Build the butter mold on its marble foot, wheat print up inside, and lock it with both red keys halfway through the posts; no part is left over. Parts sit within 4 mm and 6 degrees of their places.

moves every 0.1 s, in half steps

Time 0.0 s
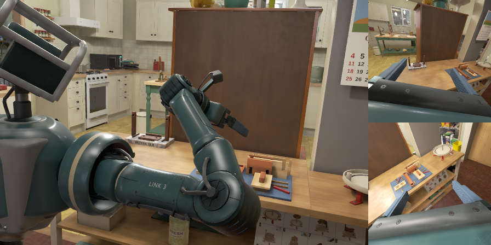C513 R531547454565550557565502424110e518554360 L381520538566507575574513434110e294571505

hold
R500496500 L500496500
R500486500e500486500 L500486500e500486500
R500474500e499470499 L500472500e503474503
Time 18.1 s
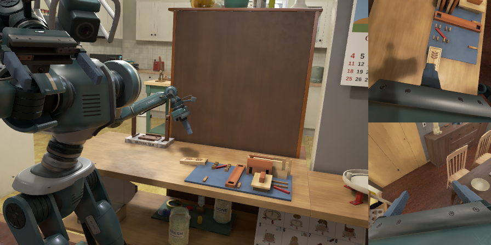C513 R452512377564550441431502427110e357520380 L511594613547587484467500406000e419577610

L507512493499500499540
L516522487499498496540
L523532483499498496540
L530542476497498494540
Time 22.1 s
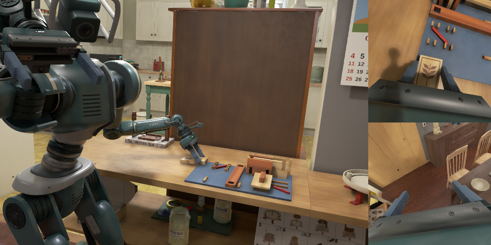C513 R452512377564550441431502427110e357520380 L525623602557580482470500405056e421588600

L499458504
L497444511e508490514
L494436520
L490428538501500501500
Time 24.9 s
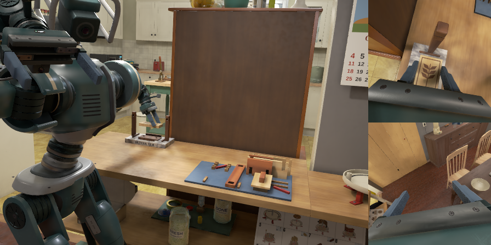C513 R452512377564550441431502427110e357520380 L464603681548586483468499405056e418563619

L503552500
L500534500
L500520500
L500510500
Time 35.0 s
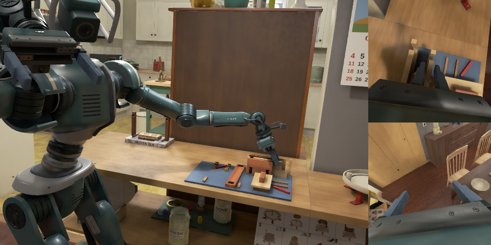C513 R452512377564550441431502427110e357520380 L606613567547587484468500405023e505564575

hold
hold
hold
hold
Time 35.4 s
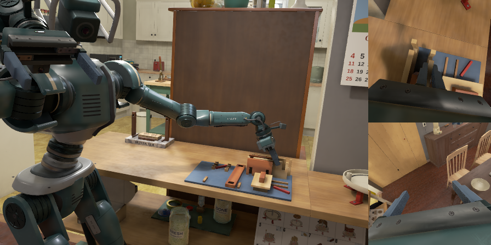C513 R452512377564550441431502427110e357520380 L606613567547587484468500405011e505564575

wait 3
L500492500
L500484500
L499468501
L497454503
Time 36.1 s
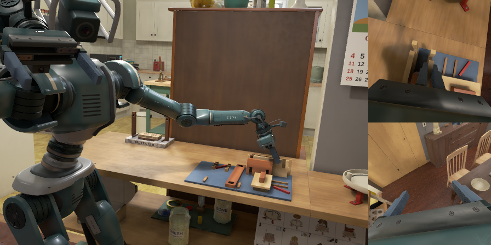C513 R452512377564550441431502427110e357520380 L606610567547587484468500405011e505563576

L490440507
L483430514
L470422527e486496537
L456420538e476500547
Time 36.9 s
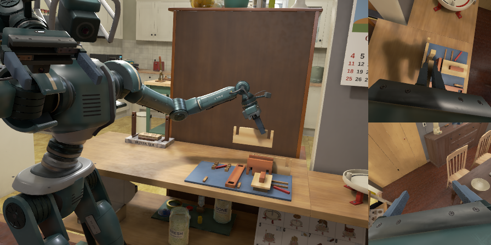C513 R452512377564550441431502427110e357520380 L591582581547587484468500405011e494561597

L423464570e437494567
L422470572e433492563
L419474572e430492558
L419476572e430498546
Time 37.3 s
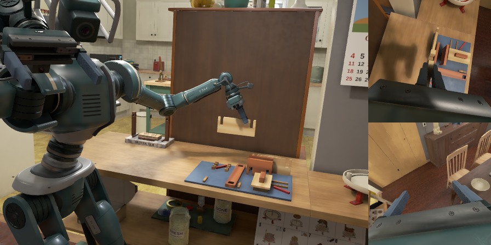C513 R452512377564550441431502427110e357520380 L572573598548586484468500405011e479560611

L419480572e438512531
L419484574e446524517
L419488574
L419490574e449522511
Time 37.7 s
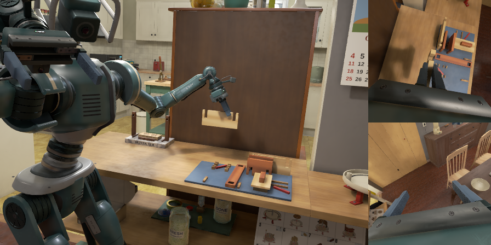C513 R452512377564550441431502427110e357519380 L555569613548586483468499405011e467564615

L416492574e440508519
L416494574e432500522
L416494574e432492522
L417496576e431486521
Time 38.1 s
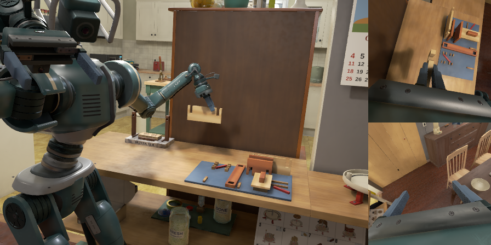C513 R452512377564550441431502427110e357520380 L537567628548586483468500405011e454565619

L417498576e429482519
L417496576e429478516
L416496574500502500500e431474515
L417496573e441476511
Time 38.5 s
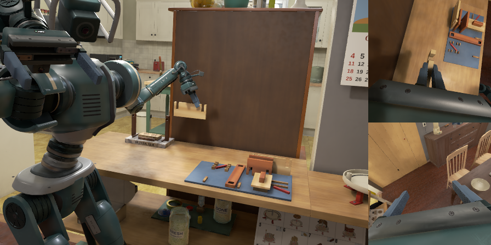C513 R452512377564550441431502427110e357520380 L519566645548586483468500405011e439561623

L419494574e459486504
L419494574e470490501
L417498573
L416500574
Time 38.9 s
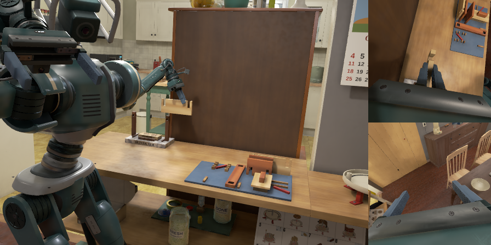C513 R452512377564550441431502427110e357520380 L501564660548586483467500406011e431558623

L416500574
L419502574
L420506573
L420508570e500468508
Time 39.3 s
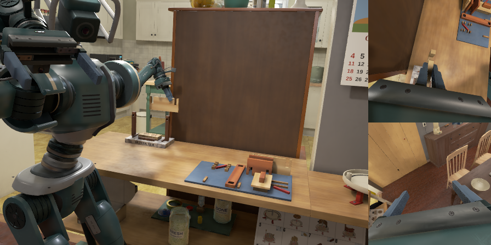C513 R452512377564550441431502427110e357520380 L483565676548586483467500406011e428551625

L427514563
L442520552
L460536536
L479552521
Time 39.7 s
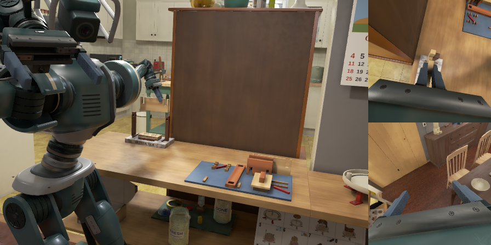C513 R452512377564550441431502427110e357520380 L470569687548586484467500406011e428545626

L491572511
L497584503
L500588500e503544489
L500582500e507538490
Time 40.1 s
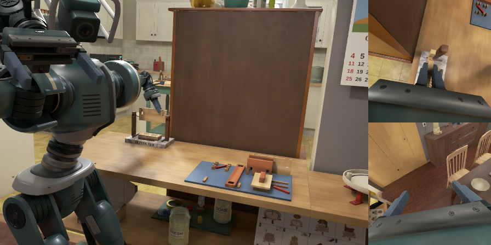C513 R452512377564550441431502427110e357520380 L469586688548586484468500405011e428552625

L500568500e506528492
L500554500
L500536500
L500522500
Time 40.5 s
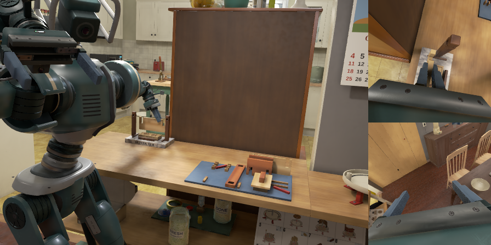C513 R452512377564550441431502427110e357520380 L469598688548587484468500405011e429557623

L500510500
hold
hold
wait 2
L500500500
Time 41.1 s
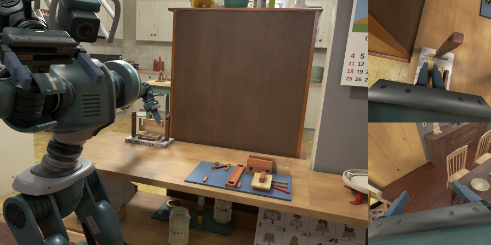C513 R452512377564550441431502427110e357520380 L469600688547587484468500405011e429557623

L499504501
L500510503501500499500
L501512501
L500512500
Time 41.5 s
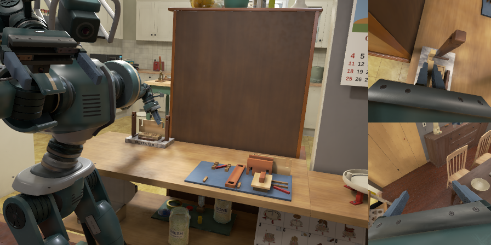C513 R452512377564550441431502427110e357520380 L469602689548586485468501405011e429558623

L500510500
L500510500
L500510500
L500512500
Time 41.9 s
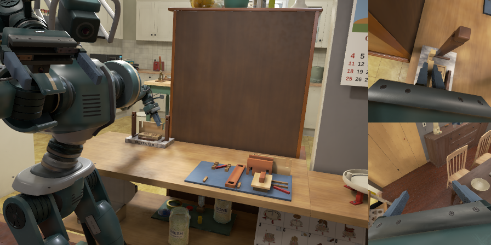C513 R452512377564550441431502427110e357520380 L469604689548586485468501405011e429558623

L500512500
L500510500
L500508500
L500508500
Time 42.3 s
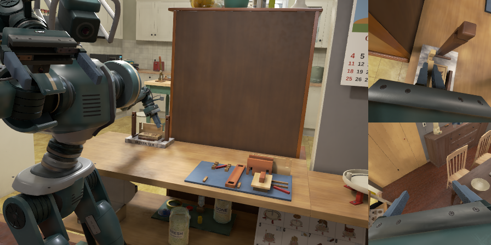C513 R452512377564550441431502427110e357520380 L469607689548586485468501405011e430559623

hold
hold
L500500500500500500510
L500502500500500500509
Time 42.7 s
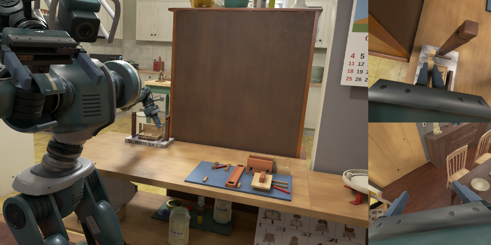C513 R452512377564550441431502427110e357520380 L469607689548587485468501405013e430559623

hold
hold
hold
L499492499
L499484499
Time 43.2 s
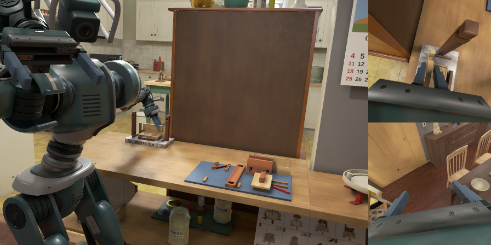C513 R452512377564550441431502427110e357520380 L469607689548587485468501405020e430559623

L500472500
L500458500
L500440500e494486503
L501426499e496482504
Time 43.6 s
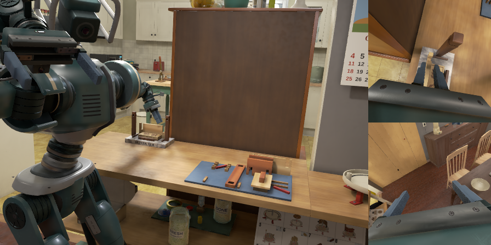C513 R452512377564550441431502427110e357520380 L469598689548587485468501405020e428557623

L513422490e494486503
L527428479499500499500e496496499
L546442464
L565458450499500496500
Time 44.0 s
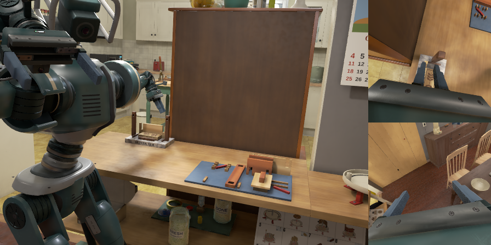C513 R452512377564550441431502427110e357520380 L475582684548586485468501405020e427556624

L578472440
L582482436499500496508
L585490433497500494500
L585498433e503514494
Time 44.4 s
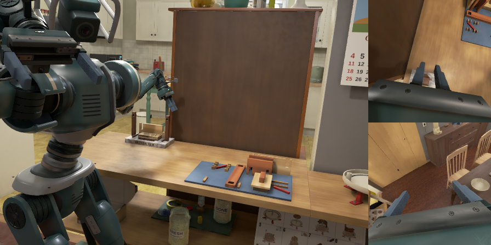C513 R452512377564550441431502427110e357520380 L492578671551584484468501405028e429563621

L587502434497502497500
L585506433497502494500
L587508434497500494500
L585510436497500494500
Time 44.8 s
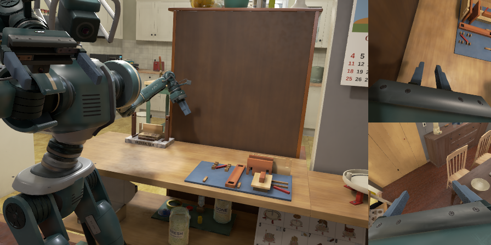C513 R452512377564550441431502427110e357520380 L511579657553583482468501405028e432566620

L585512436
L584514434499500496500
L584514434499500496500
L585516436497500494500
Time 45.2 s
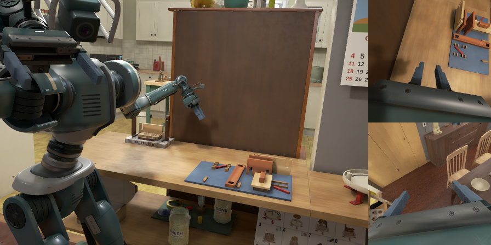C513 R452512377564550441431502427110e357520380 L529582642555581482468501405028e438567620

L584518437497500494500
L584518437499500496500
L582518436499500496500
L585518436499500496500
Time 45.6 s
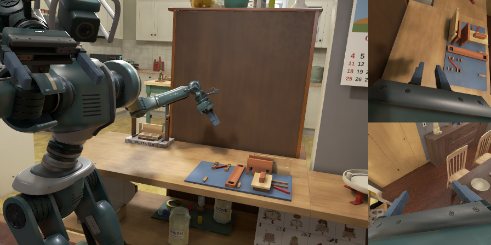C513 R452512377564550441431502427110e357520380 L547586628558579480468500405028e447566620

L584518437499500496500e552486499
L584518437499500496500
L584520437497500494500e558480493
L584520437e562484486
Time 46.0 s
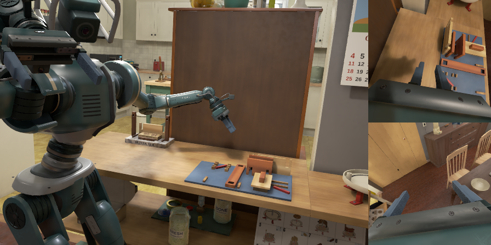C513 R452512377564550441431502427110e357520380 L565590614560578479467500405028e459561619

L582518438500498494500e568488481
L584518440500498494500
L584520440497500494500
L587520440497500494500
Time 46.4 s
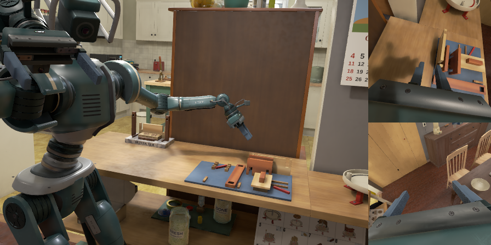C513 R452512377564550441431502427110e357520380 L583595600562575479468500405028e475561613

L585522438
L584522437500500494500
L577520441
L570520448500500497500
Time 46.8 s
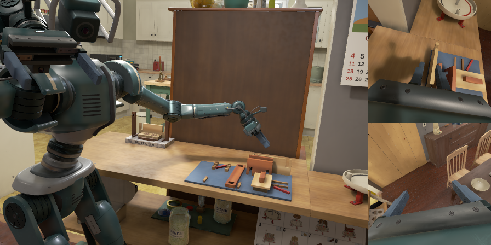C513 R452512377564550441431502427110e357520380 L601599587564573478467500405028e491565598

L557520458500500497500
L545520466
L531516478500500497500
L518512485
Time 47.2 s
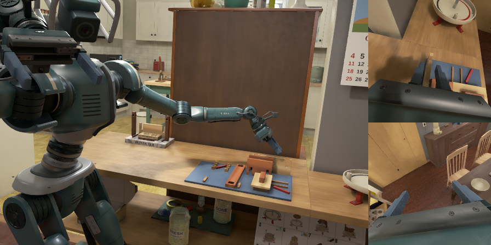C513 R452512377564550441431502427110e357520380 L611603579565572477467500406028e500563586

L507510493
hold
hold
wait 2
L500506503
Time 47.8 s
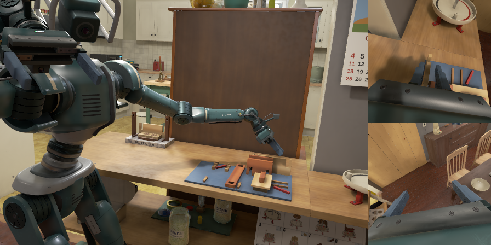C513 R452512377564550441431502427110e357520380 L612604578565572477467500406028e501563585

L500512503
L500522500
L500528500500498500500
L500528500
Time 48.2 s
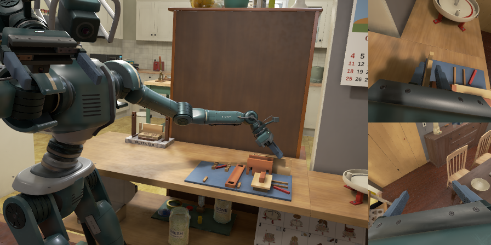C513 R452512377564550441431502427110e357520380 L611608579565572478467500405028e501564584

L500522500
L500516500
L500510500
hold
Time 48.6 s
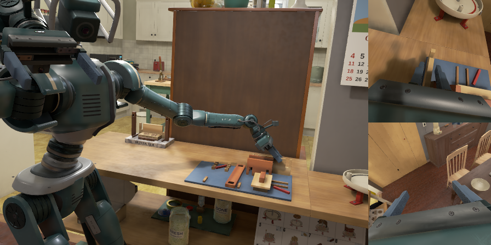C513 R452512377564550441431502427110e357520380 L611612579566572478468500405028e501565583

hold
L500500500500500500472
hold
hold
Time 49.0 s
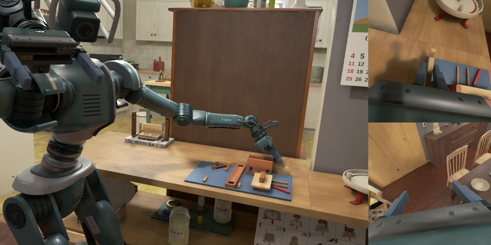C513 R452512377564550441431502427110e357520380 L611612579566572478468500405014e501565583

hold
hold
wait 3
L500492500
L500484500
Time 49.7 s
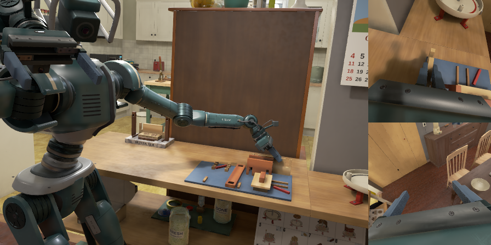C513 R452512377564550441431502427110e357520380 L611612579566572478468500405011e501565583

L499470501
L496456504
L484446510
L469440520e471502545
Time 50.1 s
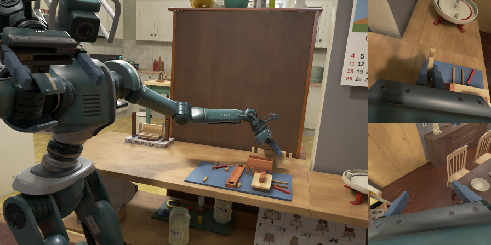C513 R452512377564550441431502427110e357520380 L610603580566572478468500405011e499564587

L449442534
L433446543
L420456550
L413466555
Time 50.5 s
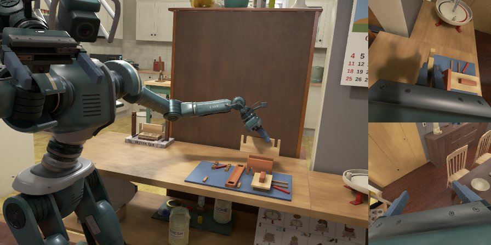C513 R452512377564550441431502427110e357520380 L597592588566572478468500405011e487563603

L413476555e416472577
L418480550e420488556
L419484549e425512535
L418486553e425524524
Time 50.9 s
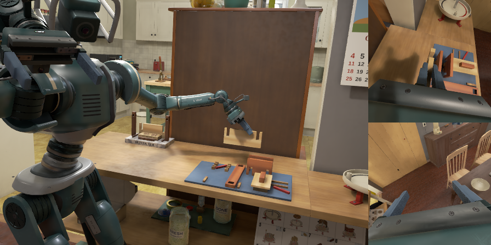C513 R452512377564550441431502427110e357520380 L579587599566572478468500405011e469561616

L415490556e425530515
L411492557
L408494560
L408496563
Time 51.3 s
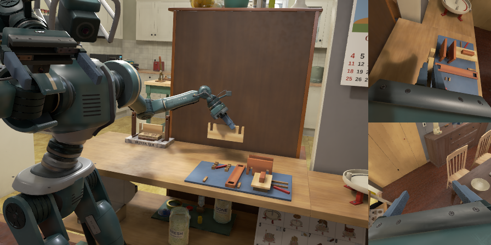C513 R452512377564550441431502427110e357520380 L560584611566572478468500405011e453568617

L408500563
L406502562
L408502560
L406502562
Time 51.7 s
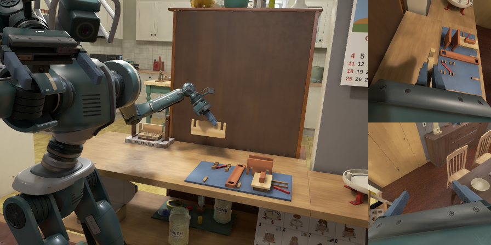C513 R452512377564550441431502427110e357520380 L540583624566572478468500405011e439575615

L406504562
L405504560
L406504559
L408504560
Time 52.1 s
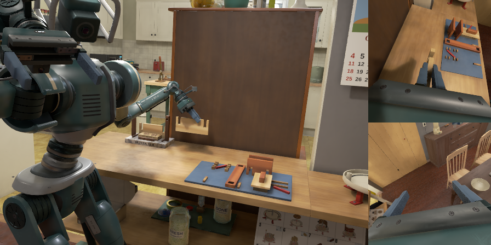C513 R452512377564550441431502427110e357520380 L520583636566572478468500405011e427577612

L406506562
L408508560
L408508560e466496491
L408508557e469494494
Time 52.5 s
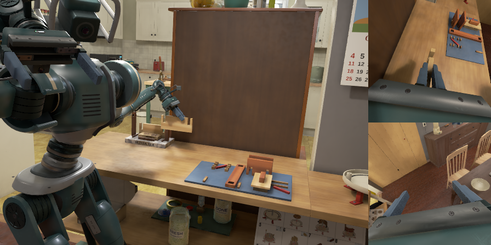C513 R452512377564550441431502427110e357520380 L500585649567571478468500405011e418576610

L408512557e470488498
L408514557e470484501
L411516557e476480504
L412520556e479478507
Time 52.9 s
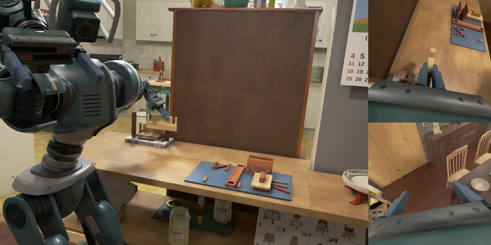C513 R452512377564550441431502427110e357520380 L480587661567571478468500405011e412573610

L420524550e483478508
L430530543e489480508
L446532534e494486508
L460534525
